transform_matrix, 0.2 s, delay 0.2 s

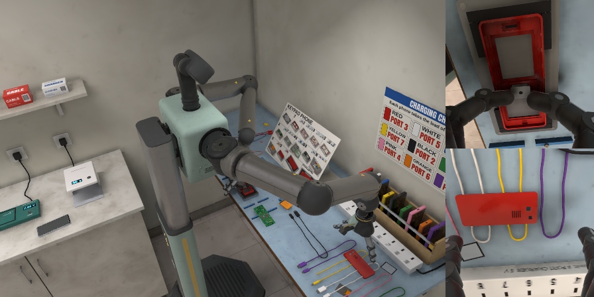R 455 -523 927, 0 1 -100, 0 100 1, 126, tips 0 -76 145, 23 103 129, 0 74 147, -23 103 129. L 263 39 871, 1 1 -100, 98 -20 0, 12, tips 0 16 129, 23 -96 135, 0 -13 131, -23 -101 131. Base. Camera -286 -1141 2066, 29 75 -59, 90 -43 -10
right matrix: -1.000 -0.001 -0.002 0.455 -0.001 1.000 0.012 -0.523 0.002 0.012 -1.000 0.927; gripper: 0.126; thumb: 0.000 -0.076 0.145; index: 0.023 0.103 0.129; middle: 0.000 0.074 0.147; ring: -0.023 0.103 0.129
left matrix: 0.204 0.979 0.006 0.263 0.979 -0.205 0.009 0.039 0.010 0.004 -1.000 0.871; gripper: 0.012; thumb: 0.000 0.016 0.129; index: 0.023 -0.096 0.135; middle: 0.000 -0.013 0.131; ring: -0.023 -0.101 0.131
base: 0.000 0.000 0.000

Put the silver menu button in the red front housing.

right matrix: -1.000 -0.001 -0.002 0.455 -0.001 1.000 0.013 -0.523 0.002 0.013 -1.000 0.927; thumb: 0.000 -0.075 0.145; index: 0.023 0.102 0.129; ring: -0.023 0.102 0.129
left matrix: 0.204 0.979 0.006 0.263 0.979 -0.204 0.009 0.040 0.010 0.004 -1.000 0.870; gripper: 0.013; thumb: 0.000 0.017 0.129; index: 0.023 -0.102 0.130; middle: 0.000 -0.014 0.131; ring: -0.023 -0.102 0.130
